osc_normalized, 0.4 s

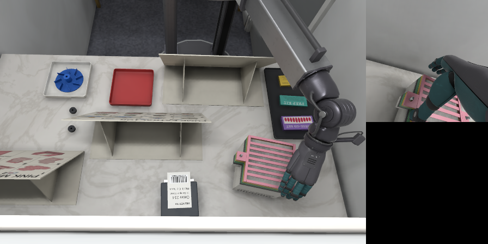R 910 190 189, 2 6 -100, 91 -41 -1, 93, tips 15 -15 119, 21 108 116, 4 110 120, -13 110 117, -28 106 95. Base. Camera 1035 -166 902, -40 4 -92, 3 100 3

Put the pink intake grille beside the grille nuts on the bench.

[-0.001, -0.011, -0.002, 0.000, 0.000, 0.000, -1.00, 0.000, 0.000, 0.000, 0.000, 0.000, 0.000, 0.000, 0.000, 0.000, 0.000, 0.000, 0.000, 0.000, 0.000, 0.000, 0.000, 0.000, 0.000]
